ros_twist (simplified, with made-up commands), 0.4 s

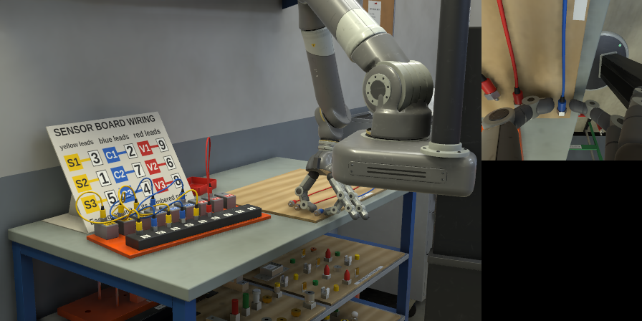R 295 -258 14, 3 25 -97, -97 23 3, 24, tips 0 -25 157, 30 124 157, 0 23 160, -30 123 159. Base. Camera -159 1385 506, 38 -90 -20, -92 -39 1

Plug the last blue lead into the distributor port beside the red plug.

twist: {linear: {x: -0.002, y: 0.000, z: -0.007}, angular: {x: 0.00, y: 0.00, z: 0.00}}
gripper: {position: 0.019}
thumb: {thumb_x: 0.000, thumb_y: 0.008, thumb_z: 0.001}
index: {index_x: 0.000, index_y: 0.000, index_z: 0.000}
middle: {middle_x: 0.000, middle_y: -0.011, middle_z: -0.002}
ring: {ring_x: 0.000, ring_y: 0.000, ring_z: 0.000}
cmd_vel: {linear: {x: 0.000, y: 0.000}, angular: {z: 0.000}}
